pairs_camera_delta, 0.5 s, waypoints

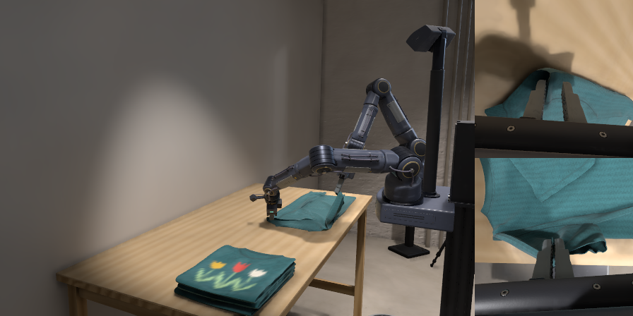R 476 155 1913, -33 93 16, 42 -1 91, 3. L 164 274 1917, 6 68 73, 6 -73 68, 20. Base. Camera 604, 0 -99 -16

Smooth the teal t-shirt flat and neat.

R: position x=+0 y=+0 z=+0 grip=-3 | L: position x=-3 y=-19 z=-36 rotation rx=-2.9 ry=+2.2 rz=+0.9 grip=+9 | base forward=+0 left=+0 turn_left=+0.0
